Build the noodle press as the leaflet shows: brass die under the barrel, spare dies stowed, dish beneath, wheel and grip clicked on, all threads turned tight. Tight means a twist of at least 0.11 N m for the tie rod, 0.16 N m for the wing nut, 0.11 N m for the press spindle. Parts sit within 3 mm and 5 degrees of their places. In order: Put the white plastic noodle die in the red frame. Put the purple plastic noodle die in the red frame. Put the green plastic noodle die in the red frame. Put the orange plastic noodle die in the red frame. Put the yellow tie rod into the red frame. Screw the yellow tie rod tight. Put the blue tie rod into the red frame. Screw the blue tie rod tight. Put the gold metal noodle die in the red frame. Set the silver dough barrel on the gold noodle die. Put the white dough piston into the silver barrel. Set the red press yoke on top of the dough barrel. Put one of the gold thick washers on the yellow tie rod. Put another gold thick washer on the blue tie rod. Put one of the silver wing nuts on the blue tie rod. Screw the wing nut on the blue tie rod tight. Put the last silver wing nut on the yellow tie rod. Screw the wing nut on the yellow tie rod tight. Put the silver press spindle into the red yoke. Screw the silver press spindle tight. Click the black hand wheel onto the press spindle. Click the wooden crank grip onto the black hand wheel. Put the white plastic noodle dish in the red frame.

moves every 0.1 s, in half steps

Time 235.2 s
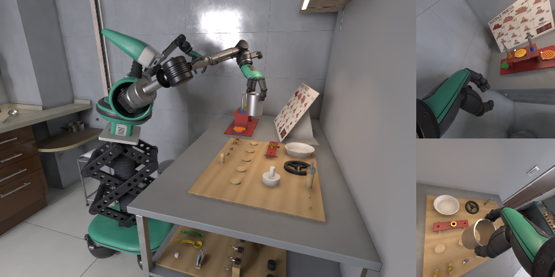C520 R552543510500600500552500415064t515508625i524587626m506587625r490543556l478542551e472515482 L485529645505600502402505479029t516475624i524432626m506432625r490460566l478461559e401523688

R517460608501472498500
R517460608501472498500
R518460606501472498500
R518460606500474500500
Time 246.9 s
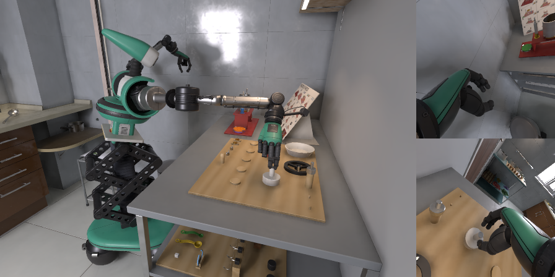C520 R557590435498600495470494405035t515522625i524571626m506572625r490540566l478539559e481541474 L459528669505600503411505454029t516475624i524432626m506432625r490460566l478461559e367523688

R500532500
R500518500
hold
hold
Rt500504500i500496500m500498500
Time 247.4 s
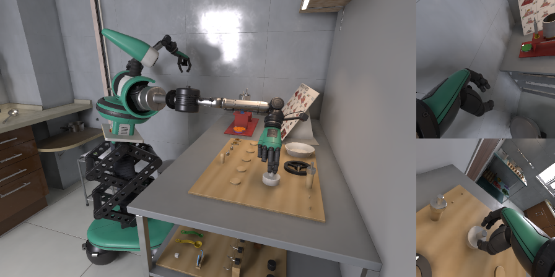C520 R557593435498600495470494405034t515522625i524571626m506572625r490540566l478539559e481542474 L459528669505600503411505454029t516475624i524432626m506432625r490460566l478461559e367523688

Rt500509500i500490500m500492500
Rt500512500i500488500m500488500
Rt500505500i500493500m500489500
Rt500505500i500496500m500495500
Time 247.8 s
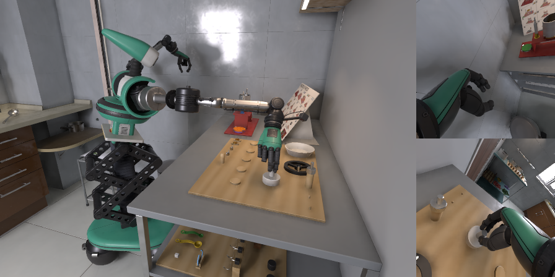C520 R557593435498600495470494405014t515532625i524560626m507560626r490540566l478539559e481542474 L459528669505600503411505454029t516475624i524432626m506432625r490460566l478461559e367523688

Rt500503499i499497499m500500499
Rt501509497i499495498m500499498r500500498l501500499
Rt501511496i499495498m499497498r500500497l501500497
Rt501509497r500500497
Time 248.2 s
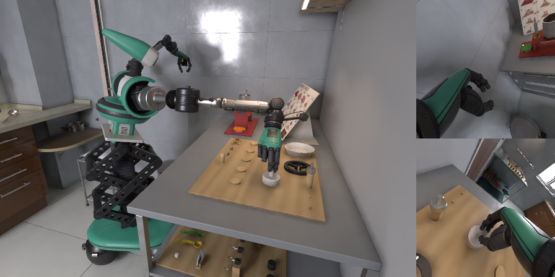C520 R557593435498600495470494405011t515534624i524559625m506561625r490540563l479539557e481542474 L459529669505600503411505454029t516475624i524432626m506432625r490460566l478461559e367523688

Rr500500497l501500497
Rr500500497
Rr500500497l500500498
Rr500500497l500500498
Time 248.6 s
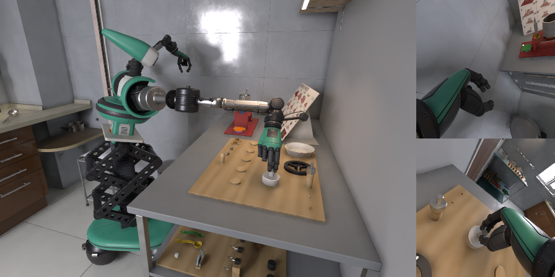C520 R557593435498600495470494405011t515534624i524559625m506561625r490540560l479539554e481542474 L459528669505600503411505454029t516475624i524432626m506432625r490460566l478461559e367523688

hold
Rr500501498l500501498
hold
R502500501
Rr499501499l500501499
hold
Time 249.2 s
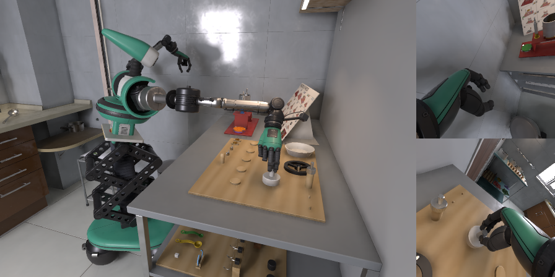C520 R557594435498600495470494405011t515534624i524559625m506561625r490541557l479541552e481542474 L459528669505600503411505454029t516475624i524432626m506432625r490460566l478461559e367523688

hold
R498478499t500507498r500501499l500501499
R497456503
R497438519500496500500
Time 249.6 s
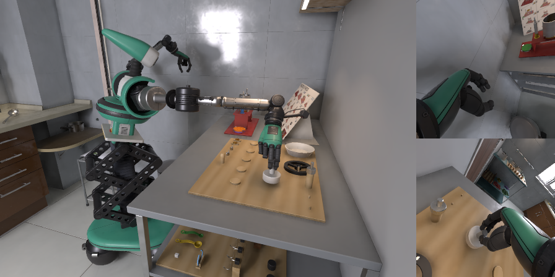C520 R557589435498600495470494405011t515534624i524559625m506561625r490542556l478542551e481541474 L459529669505600503411505454029t516475624i524432626m506432625r490460566l478461559e367523688

R499432541500490500500t501508497i499495498r500501499
R498440571500482500500t501510497i499494498m500495498
R498456595500476500500t501511497i499494498
R498464608500472500500t501512497i499493498
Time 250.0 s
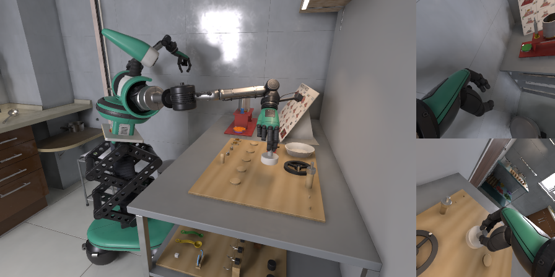C520 R557578448500600494481494402010t514534624i524558625m506561625r490543556l478542551e477539471 L459528669505600503411505454029t516475624i524432626m506432625r490460566l478461559e367523688

R498464611500472500500t501512496m500494498e494486498
R497464612502472501500i498493498
R497464612502472501500
R498466611500470503500
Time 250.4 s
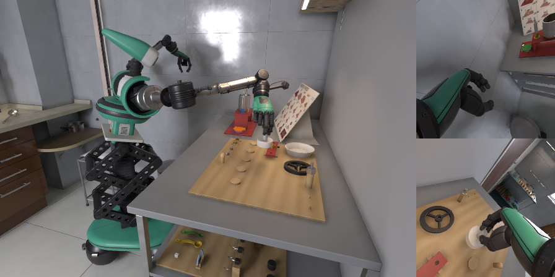C520 R557570471501600494501494400010t514534624i524558625m506561625r490543556l478542551e477536471 L459528669505600503411505454029t516475624i524432626m506432625r490460566l478461559e367523688

R498466611502470501500
R498466611502472501500
R498464611502472501500
R498464611502472501500e519466537
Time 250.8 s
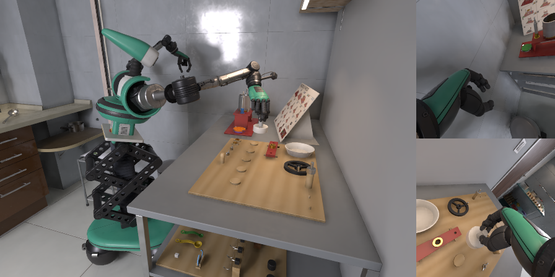C520 R557563494502600494521494402010t514534624i523558625m506560625r490543556l478542551e480532476 L459529669505600503411505454029t516475624i524432626m506432625r490460566l478461559e367523688

R497464610502470501500
R497462610500472500500
R498464611500472500500
R498464611502472501500
